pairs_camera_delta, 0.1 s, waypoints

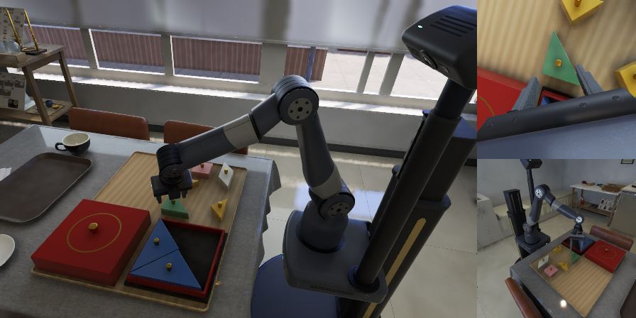R -212 119 941, -19 52 84, 93 -18 32, 66. Base. Camera 1496, 4 -81 -58

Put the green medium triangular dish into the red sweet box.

position x=-4 y=-8 z=+20 rotation rx=-0.4 ry=+8.2 rz=+5.8 | base forward=+0 left=+0 turn_left=+0.0
